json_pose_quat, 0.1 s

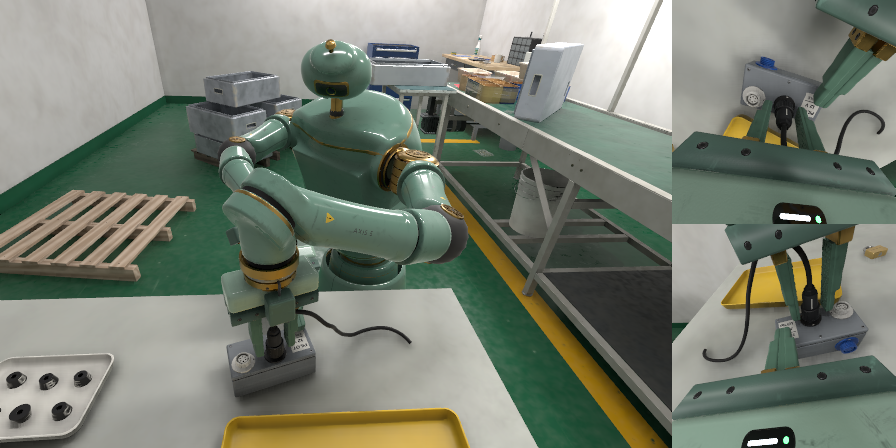R 590 356 59, 37 84 -40, 92 -40 0, 0. L 643 372 72, 1 -1 -100, -95 30 -1, 34. Camera 821 659 466, -61 -60 -52, -72 69 4
{"right": {"position": [0.590, 0.356, 0.059], "rotation": [0.302, -0.700, -0.456, -0.459], "gripper": 0.000}, "left": {"position": [0.643, 0.372, 0.072], "rotation": [0.001, -0.590, 0.807, -0.007], "gripper": 0.034}}

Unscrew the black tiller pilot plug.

{"right": {"position": [0.591, 0.356, 0.052], "rotation": [0.299, -0.705, -0.457, -0.453]}, "left": {"position": [0.644, 0.373, 0.071], "rotation": [0.000, -0.591, 0.806, -0.007], "gripper": 0.028}}
